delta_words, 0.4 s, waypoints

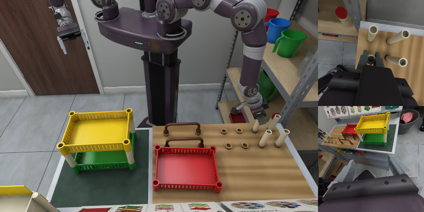R -404 478 866, 39 59 -71, -91 9 -41, 94. L 452 709 607, 51 86 -2, -5 0 -100, 23. Base. Camera 803, -2 71 71, 100 3 0

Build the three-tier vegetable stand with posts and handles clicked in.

R right 1 L left 6 up 28 near 2 cw 1 close 23 B500500500
